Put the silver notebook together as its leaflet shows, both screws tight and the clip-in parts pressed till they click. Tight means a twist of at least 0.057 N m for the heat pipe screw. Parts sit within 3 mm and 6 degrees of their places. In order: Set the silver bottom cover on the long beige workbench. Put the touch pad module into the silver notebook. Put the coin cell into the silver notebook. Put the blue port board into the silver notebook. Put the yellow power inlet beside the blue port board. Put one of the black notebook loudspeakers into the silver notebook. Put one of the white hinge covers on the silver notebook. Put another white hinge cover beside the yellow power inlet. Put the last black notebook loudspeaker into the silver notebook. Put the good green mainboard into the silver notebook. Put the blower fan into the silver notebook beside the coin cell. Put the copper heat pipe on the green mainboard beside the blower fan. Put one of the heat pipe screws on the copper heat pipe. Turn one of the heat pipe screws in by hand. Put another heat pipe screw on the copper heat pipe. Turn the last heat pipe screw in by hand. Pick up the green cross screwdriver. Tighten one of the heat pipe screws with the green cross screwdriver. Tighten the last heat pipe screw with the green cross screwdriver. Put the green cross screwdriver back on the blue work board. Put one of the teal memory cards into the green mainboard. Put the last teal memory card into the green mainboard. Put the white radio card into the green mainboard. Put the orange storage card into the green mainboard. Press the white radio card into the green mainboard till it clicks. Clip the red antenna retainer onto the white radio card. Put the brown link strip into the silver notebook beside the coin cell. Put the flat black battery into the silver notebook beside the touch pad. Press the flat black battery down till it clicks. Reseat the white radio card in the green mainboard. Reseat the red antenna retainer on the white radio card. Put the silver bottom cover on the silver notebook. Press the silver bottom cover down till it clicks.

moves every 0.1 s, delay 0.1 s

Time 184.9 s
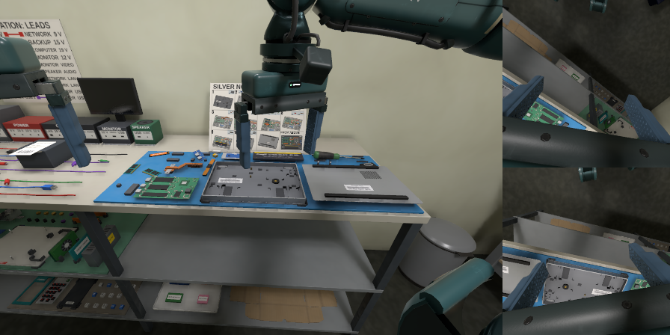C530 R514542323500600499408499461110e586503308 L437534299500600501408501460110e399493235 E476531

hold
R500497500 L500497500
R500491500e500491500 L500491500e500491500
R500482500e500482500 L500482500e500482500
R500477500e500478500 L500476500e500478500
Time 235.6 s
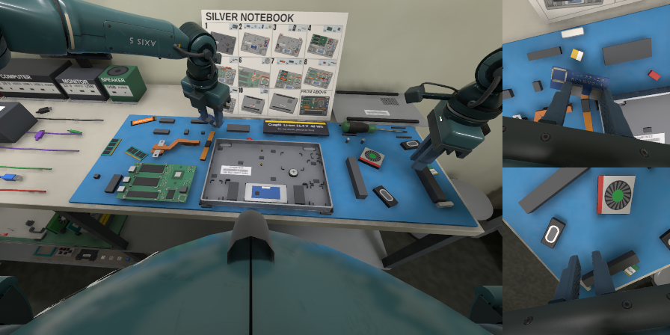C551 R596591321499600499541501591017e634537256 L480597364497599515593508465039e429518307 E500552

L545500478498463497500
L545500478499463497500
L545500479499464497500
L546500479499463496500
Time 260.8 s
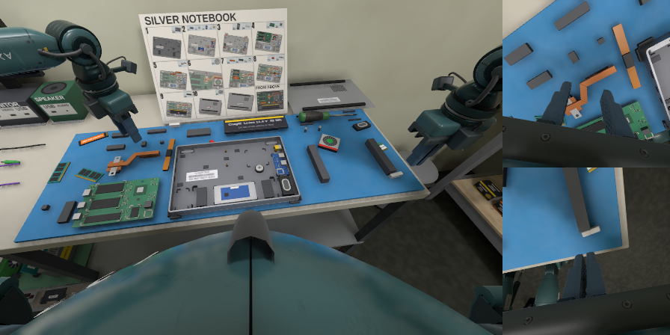C551 R596591321499600500599501512003e634537256 L426593349500600501574500432041e387527285 E500552

L508502515500535500500
L508501515501534499500e511501512
L508502514501534499500e511500511
R500500500 L508502514500535500500
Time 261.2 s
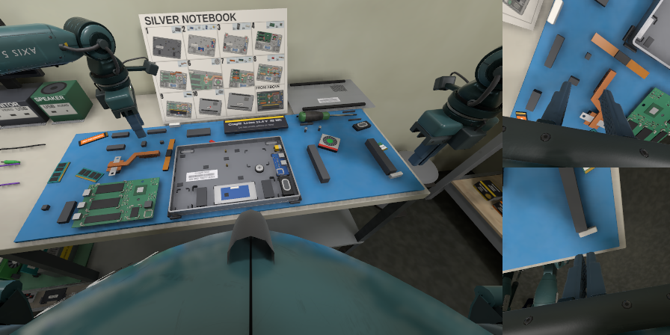C551 R596591321500600500599500512003e634537256 L430594355501600501536500407041e391528289 E500552

L509502515500535500500
L509502515501535500500
L508502514501535500500
L508502514500535500500
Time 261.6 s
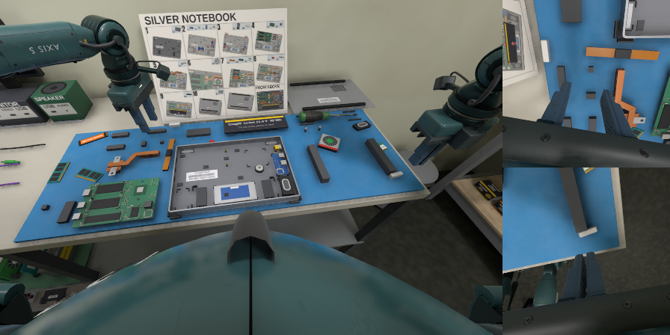C551 R596591321500600500599500512003e634537256 L434595362501600501477501403041e398530296 E500552

L508502514500535500500
L508501515500535500500
L508502514500535500500
L508502513501535500500
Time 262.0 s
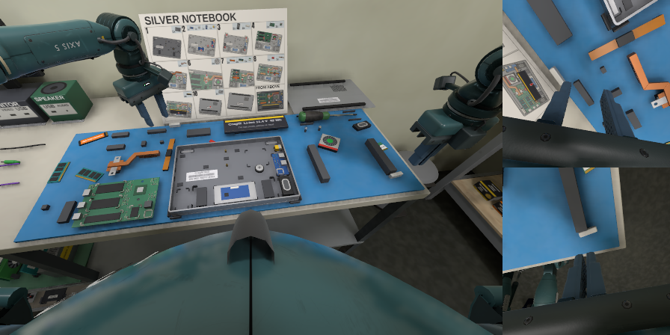C551 R596591321500600500599500512003e634537256 L438596368501600500431501428041e405532300 E500552

L507502512501535500500
L506502511500534500500e514502508
L506502510500534500500e513499506
R500500500 L506503509501532500500e511502506
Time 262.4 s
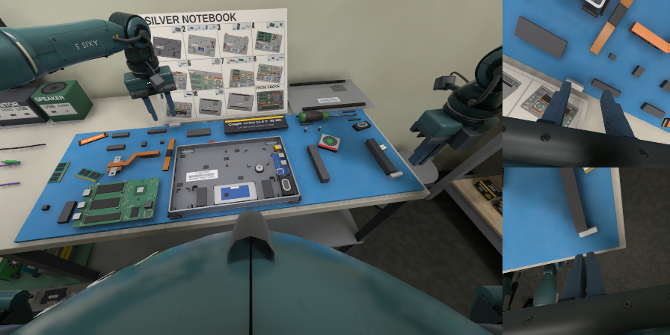C551 R596591321500600500599500512003e634537256 L440597373501600500404501472041e410533304 E500552

L505509510501520500500
L505515509
L504511506
hold
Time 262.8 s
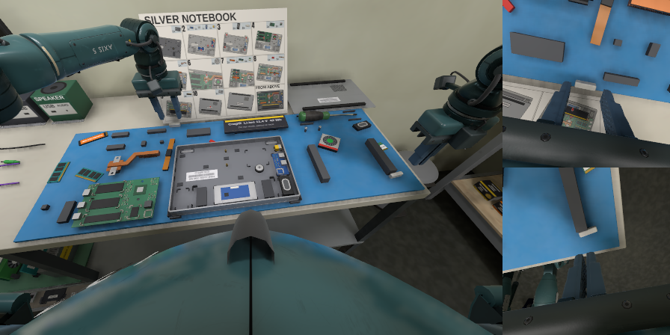C551 R596591321500600500599500512003e634537256 L443601376501600501401501490041e414536306 E500552

L499500500
hold
hold
hold
L500508500
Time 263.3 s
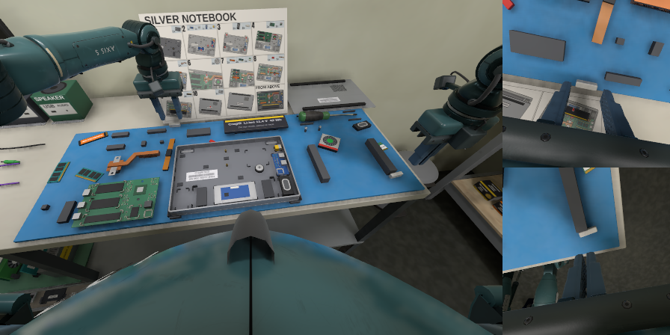C551 R596591321500600500599500512003e634537256 L443601376501600501401501489041e415536306 E500552

L499516500500499501500
L499517500
L500512500
L500508499
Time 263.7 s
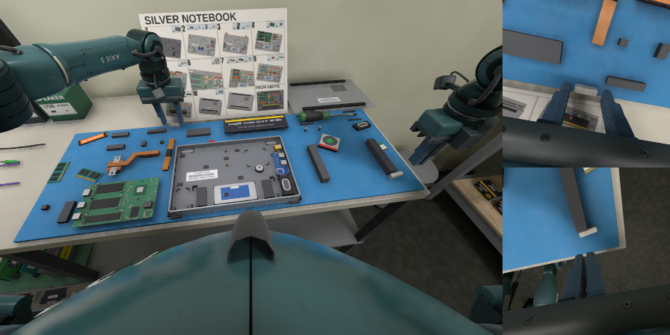C551 R596591321500600500599500512003e634537256 L442607376500600501401500488041e416539306 E500552

L500505500
hold
hold
L500500500500500500480
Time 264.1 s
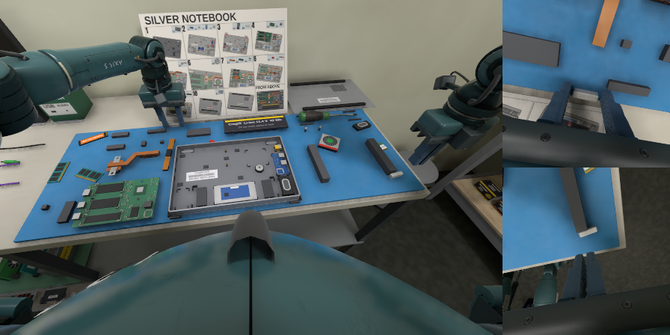C551 R596591321500600500599500512003e634537256 L442609376500600501401500488041e416540307 E500552

hold
hold
hold
L500499500
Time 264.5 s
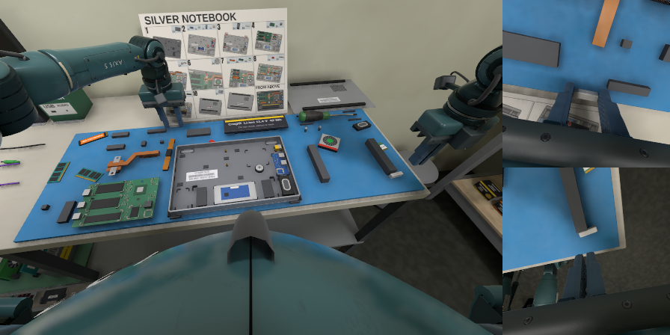C551 R596591321500600500599500512003e634537256 L442609376500600501401500488033e416540307 E500552

L500494500
L501487500
L501479498
L503475494
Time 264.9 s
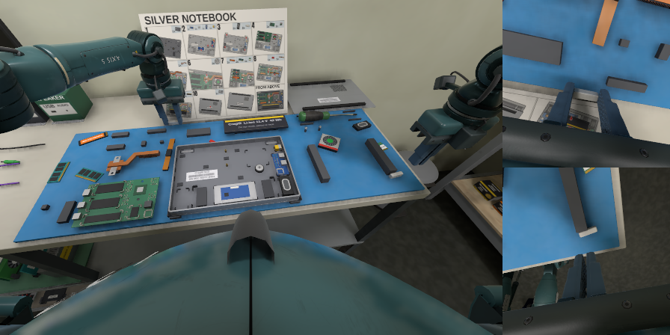C551 R596591321500600500599500512003e634537256 L442603376500600501401500488033e415537306 E500552

L510479482499500503500
L517486470498499507500
L521493461498499509500
L523498457498499510500
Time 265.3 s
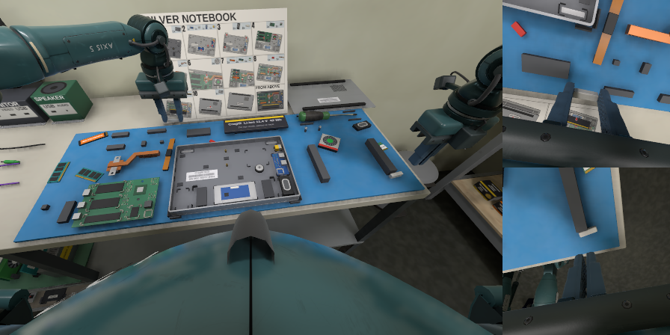C551 R596591321500600500599500512003e634537256 L449597364491600499401491488033e411531304 E500552

L521500461498499510500
L518500466498499509500
L515502474499499505500
L511504482499499502500e503497501
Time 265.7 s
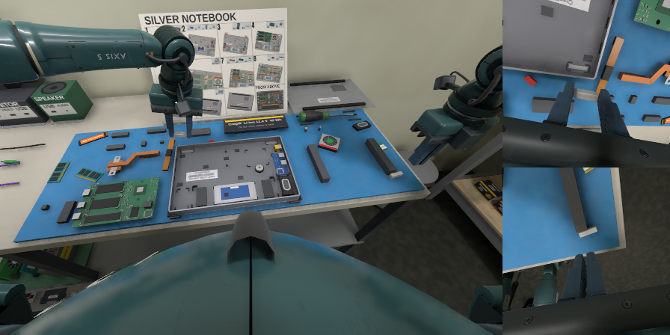C551 R596591321500600500599500512003e633537256 L456597350479598498403479487033e411528304 E500552

L505504490e503496501
Le502498501
L501500500500500500500
hold
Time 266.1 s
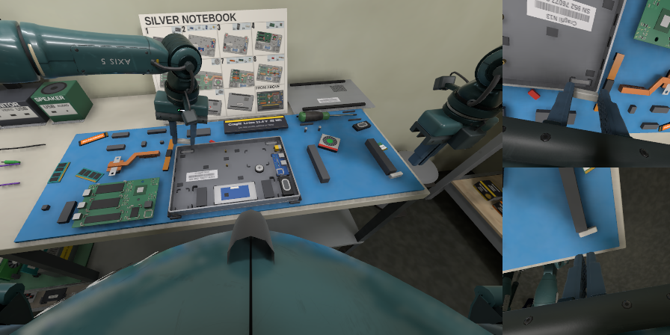C551 R596591321500600500599500512003e634537257 L458598347478598497403478486033e412527304 E500552

L500501501
L500508500
L500515500501500500500
L500516500
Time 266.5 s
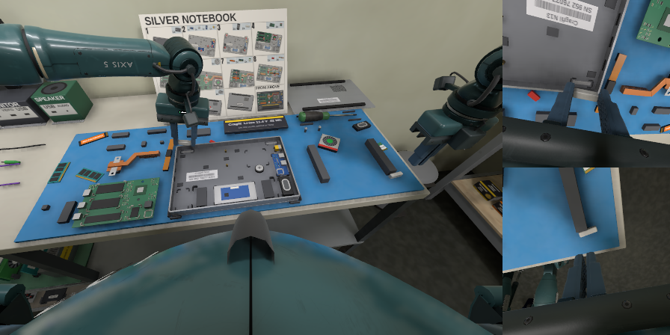C551 R596591321500600500599500512003e634537256 L459602347478598498403478486033e412529304 E500552

L500512500
L500507500
L500504500
L500503500
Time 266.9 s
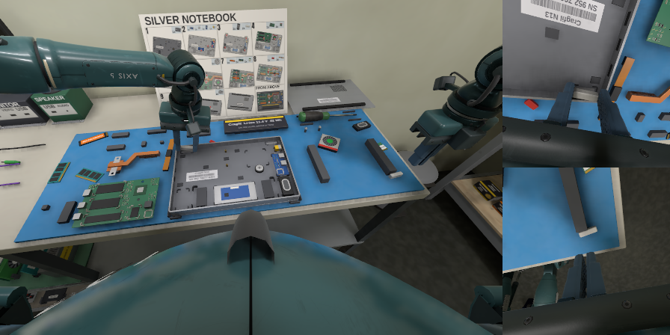C551 R596591321500600500599500512003e634537256 L459605347478598498403478486033e413530305 E500552

L500503500500500500510
L500501500500500500506
L500500500
hold
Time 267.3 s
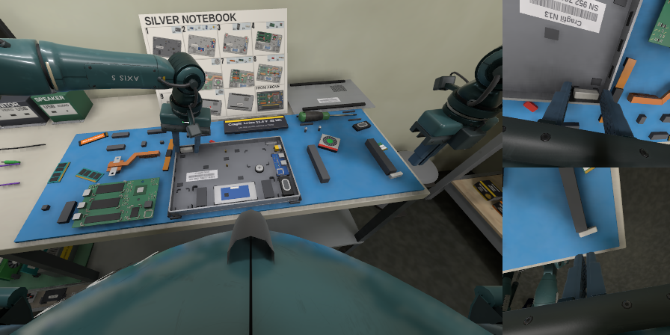C551 R596591321500600500599500512003e634537256 L459606347478598498403478486039e413531305 E500552

L500499500
L501494501
L502490501500500499500
L501493500501500494500
L499499499501500488500
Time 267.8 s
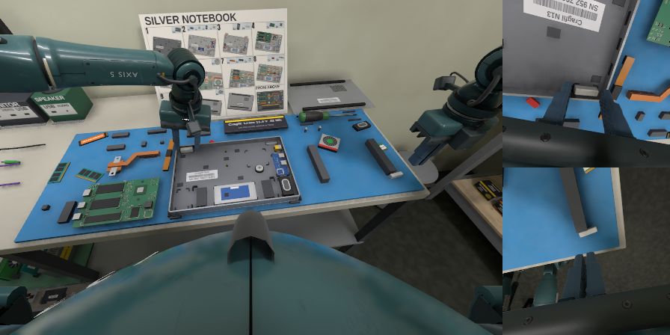C551 R596591321500600500599500512003e633537256 L459603347480598498403480486039e411530304 E500552

L498501499502501486500
L498501500502500487500
L499500500501500491500
hold
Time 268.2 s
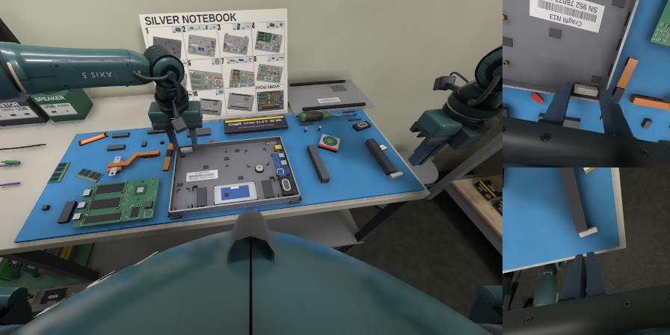C551 R596591321500600500599500512003e634537256 L458603347497600501401497486039e403532300 E500552

hold
L500501500500500500468
hold
hold
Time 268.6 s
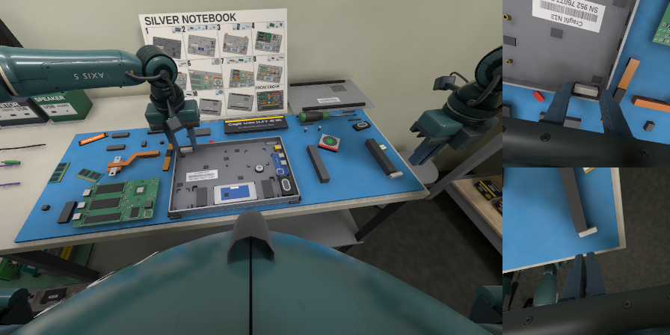C551 R596591321500600500599500512003e634537256 L458603347501600501401501486034e402532299 E500552

hold
hold
hold
hold
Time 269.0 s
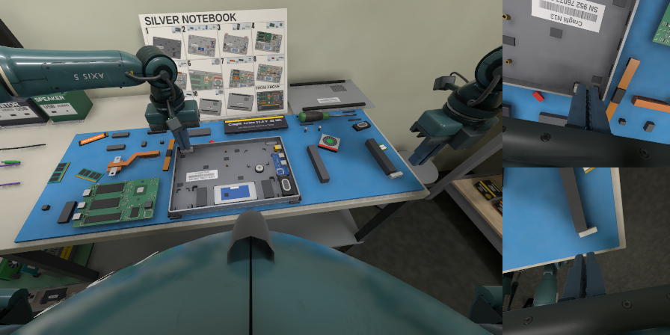C551 R596591321500600500599500512003e634537256 L458603347501600501401501486004e402533299 E500552

L500503500
L500506500
L500507499
L500506499
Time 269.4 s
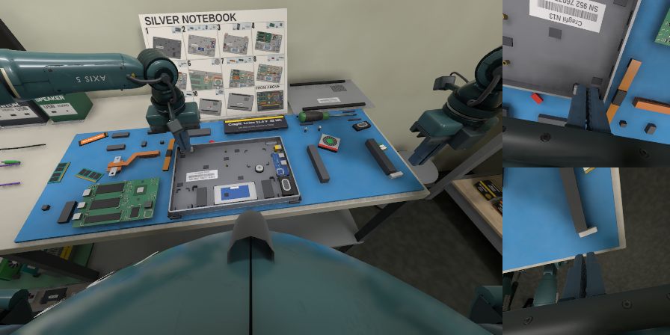C551 R596591321500600500599500512003e634537256 L458605347501600501401501486004e402533299 E500552

L500506499
L500508499
L500510499
L500511499
hold
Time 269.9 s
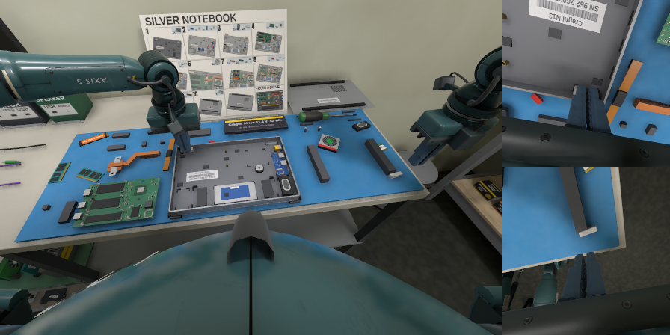C551 R596591322500600500599500512003e633537257 L458606347500600502401501486004e402534299 E500552

L500511499
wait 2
R508495494500501500537 L500504499
R517490487499502500500 L499496498
R525485480500503500500 L496484496
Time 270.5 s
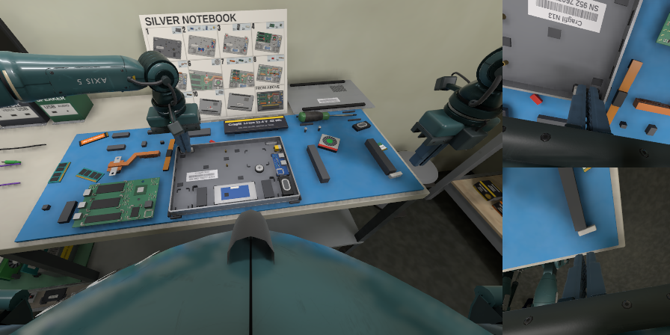C551 R598589319500600500599500511011e635537252 L458605347500600501401500486004e402533299 E500552

R529482476500503500500 L490474494500499500500
R530482475500503500500 L475477487500493500500
R527484477499503500500 L462485481500487500500e469491472
R522486481 L453490476499485500500
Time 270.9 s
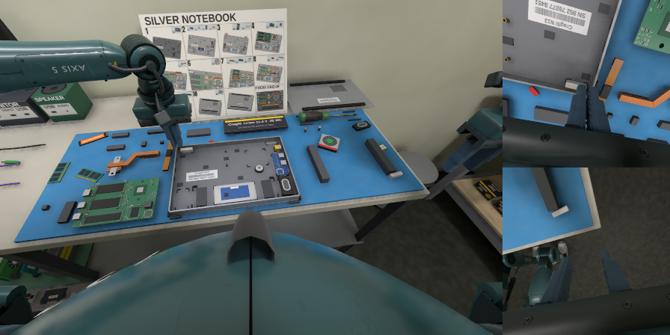C551 R610582309499600500600501507040e637539238 L450597342500600501402500479004e392529291 E500551

R517490485500502499500 L451492474499486500500
R510495492500501499500 L451494474500486500500
R503498498 L452494475500486500500
L456494477499487500500
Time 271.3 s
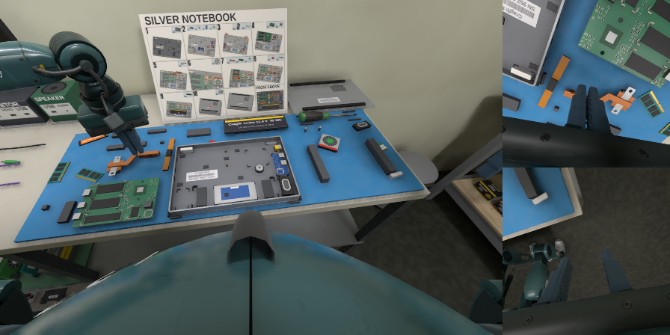C551 R617578304500600500600500505040e637540233 L429593331501600501409501458004e377531272 E500552

L462494480499489500500
L470496484499491500500
L477497488500493501500
L488499494
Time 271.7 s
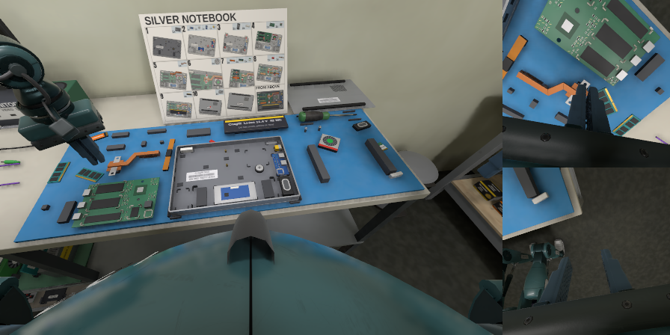C551 R616578304500600500600500505040e637540234 L414591324501600501416501445004e372533261 E500552

L497500498
L500500500
hold
B500500501
B500500511
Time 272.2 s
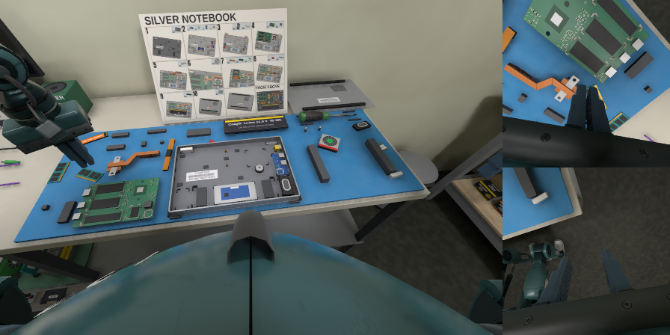C551 R616578304500600500600500505040e637540234 L411591322500600501418501443004e371534258 E500552

B500500528
B500500545
B500500554
B500500553
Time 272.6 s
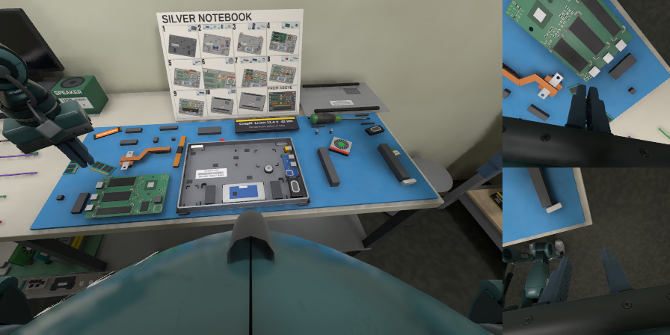C551 R616578304500600500600500505040e637540237 L411591322500600501418500443004e370534255 E500552

B500500543
B500500525
hold
hold
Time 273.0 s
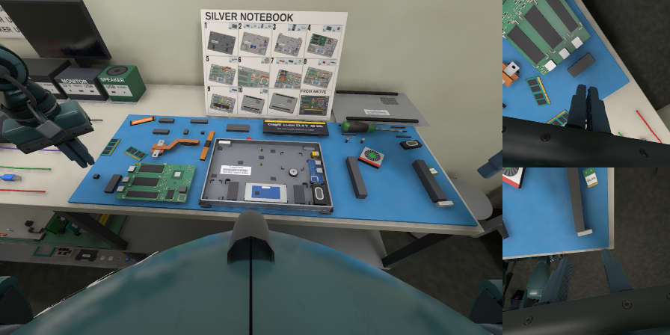C551 R616578304500600500600500505040e637540234 L411591322500600501418501443004e371534258 E500552

hold
hold
hold
R500514500
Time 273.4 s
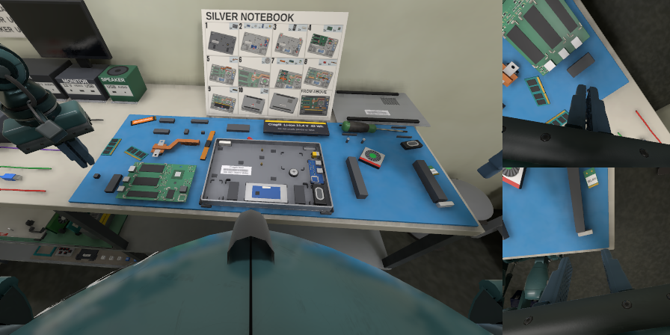C551 R616578304500600500600500505040e637540234 L411591322500600501418501443004e371534258 E500552

R500529499
R500539499
R500542499
R500537499
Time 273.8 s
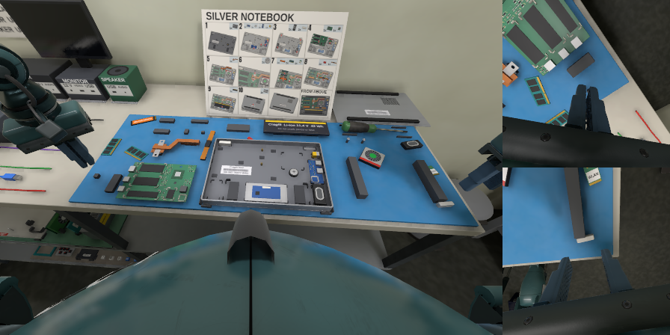C551 R616591304500600500600500505040e637540232 L411591322500600501418501443004e371534258 E500552

R500529499
R500516500
hold
hold
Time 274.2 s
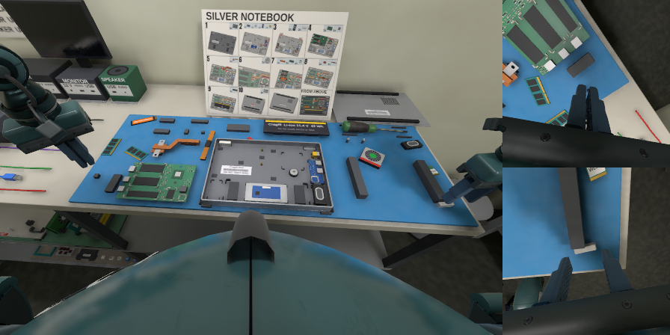C551 R617602304500600500600500505040e637541232 L411591322500600501418501443004e371534258 E500552

hold
R499507500
R499515500501499501500
R500516499
R500512499
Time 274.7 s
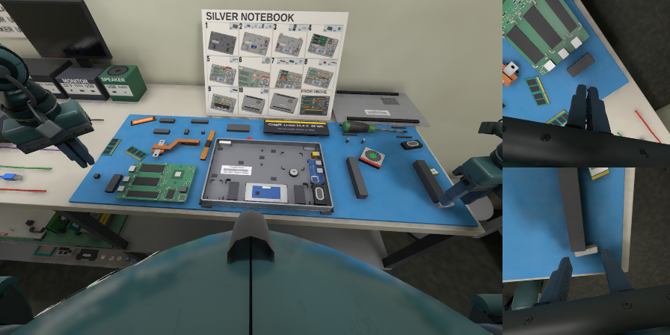C551 R616605304500600500600500505040e637541232 L411591322500600501418501443004e371534258 E500552

R500507500
R500504500
R500502500
R500501500500500500480
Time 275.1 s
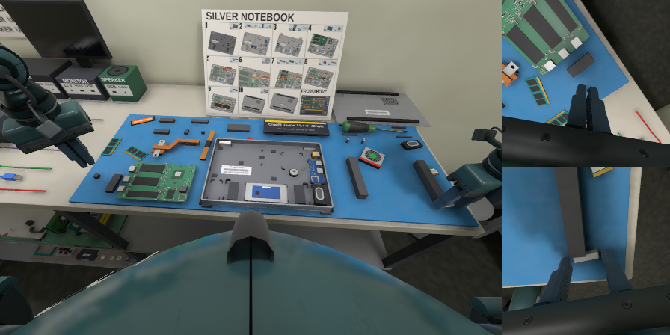C551 R616609303500600501600500505040e637541232 L411591322500600501418501443004e371534258 E500552

hold
hold
hold
R500499500
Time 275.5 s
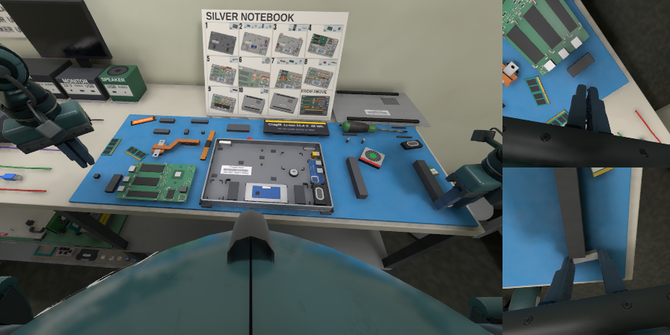C551 R616609304500600501600500505033e637541232 L411591322500600501418501443004e371534258 E500552

R500492500
R499484501
R495476503
R487473508500500499500
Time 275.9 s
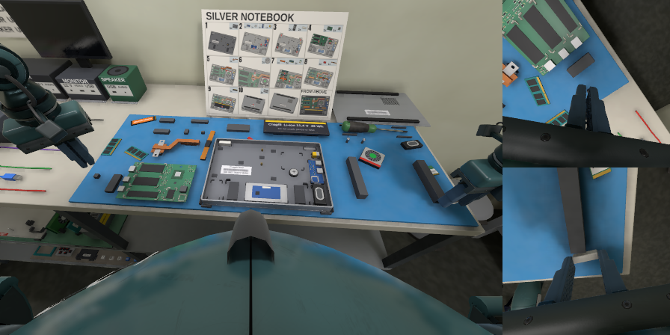C551 R616603304500600501600500505033e637541232 L411591322500600501418500443004e371534258 E500552

R472480518500501497500
R459491526500503496500
R451497531500503495500e492493557 Le501500500
R449500532500503496500
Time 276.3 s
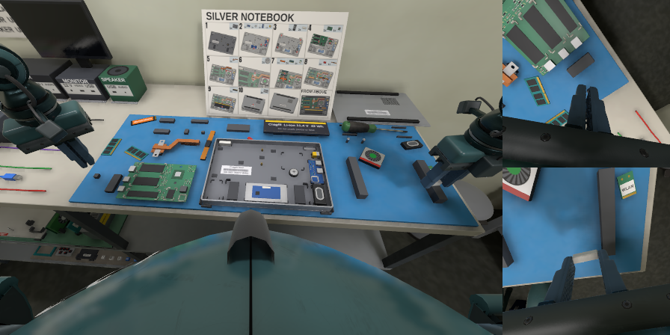C551 R599597314506600500600494502033e635539250 L411590322500600501418500443004e371534258 E500552

R449499532500503496500
R449501531500503496500
R448500532500503496500
R448500532500503496500
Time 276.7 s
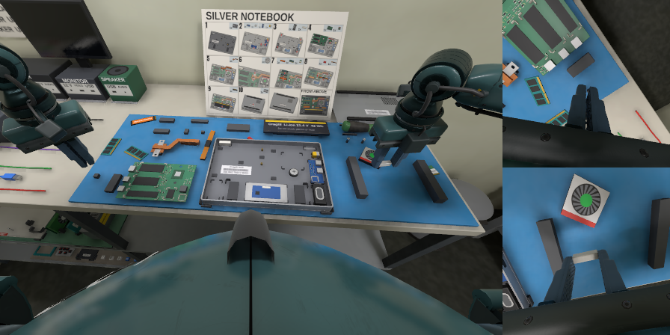C551 R580597327512599499599488498033e628536271 L411590322500600501418500443004e371534258 E500552

R449500531501502495500
R449500531501502495500e451495547
R453500529501503496500
R459500526501503496500
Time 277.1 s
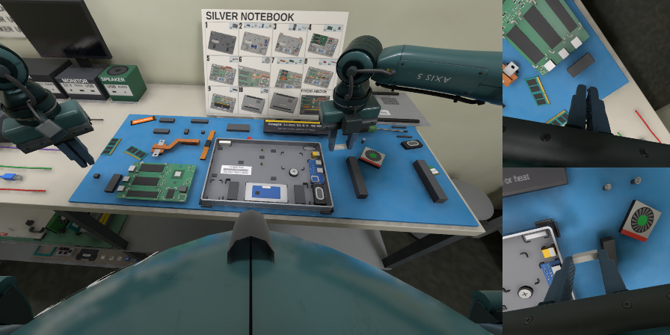C551 R555597342520598498598480493033e603535298 L411590322500600501418500443004e371534258 E500552

R469503520
R478504514500500499500
R489503507
R497501502
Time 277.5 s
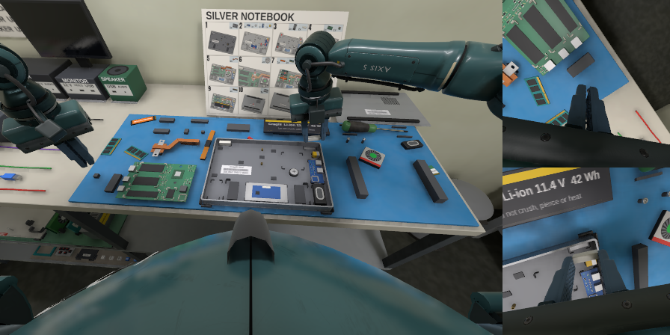C551 R545598348522598498597478492033e592535304 L411590322500600501418500443004e371534258 E500552

hold
hold
hold
R500507499
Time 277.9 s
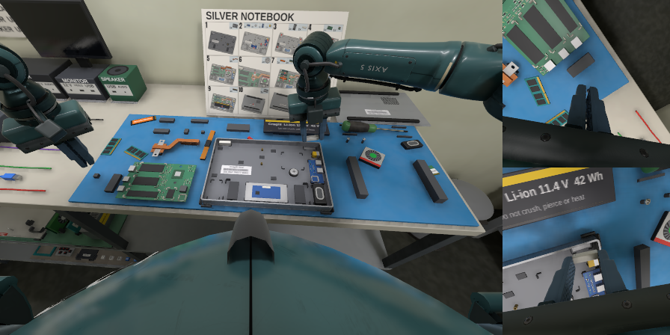C551 R544598349522598498597478492033e592536304 L411590322500600501418501443004e371534258 E500552

R500514499
R500515499
R500512500
R500508500
